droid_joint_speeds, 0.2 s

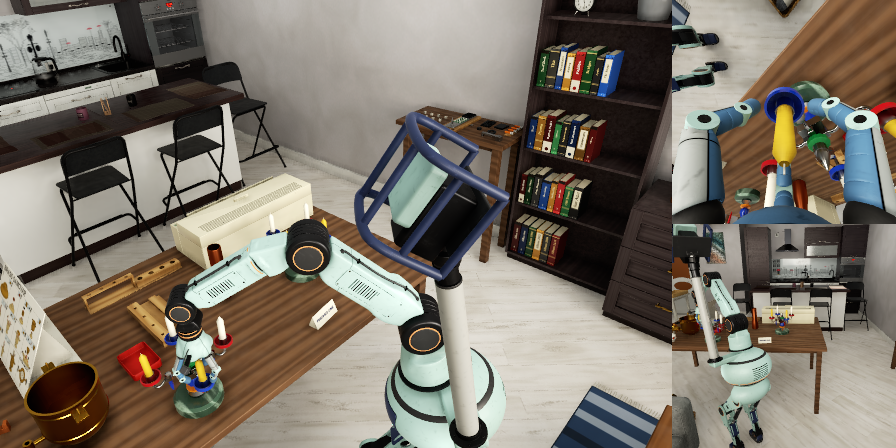R joints 1 30 80 -2 59 34, 557 -16 211, 2 -4 -100, 84 -55 4, 61, tips 0 -38 146, 33 20 147, -33 19 147. Torso joints 236. Base. Camera 192 941 1230, -2 -85 -52, -100 6 -6

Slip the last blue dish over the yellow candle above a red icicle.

[0.00, -0.22, -0.28, 0.01, 0.50, -0.02, 0.45, 0.000, -0.050, 0.000, 0.043, 0.023, 0.000, -0.045, 0.023, 0.000, 0.000, 0.000, 0.000, 0.00]
